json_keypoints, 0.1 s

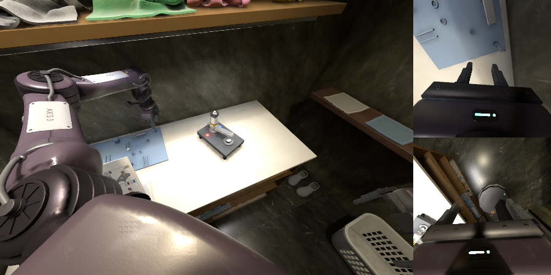R 356 -300 294, 0 0 -100, -87 -50 0, 110. L 481 571 129, 4 4 -100, 88 47 6, 45. Base. Camera 123 38 682, 56 31 -77, 48 -88 0
{"right": {"points": [355.6, -300.1, 414.2, 412.0, -267.6, 294.2, 299.5, -332.8, 294.1]}, "left": {"points": [475.9, 565.3, 249.1, 509.1, 585.8, 131.1, 452.2, 555.2, 127.5]}, "base": [0.0, 0.0, 0.000]}

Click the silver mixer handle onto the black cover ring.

{"right": {"points": [355.3, -299.9, 414.2, 411.7, -267.5, 294.2, 299.2, -332.7, 294.2]}, "left": {"points": [448.0, 610.8, 237.1, 479.8, 636.3, 119.7, 427.2, 598.8, 115.2]}, "base": [0.1, 0.0, 0.000]}
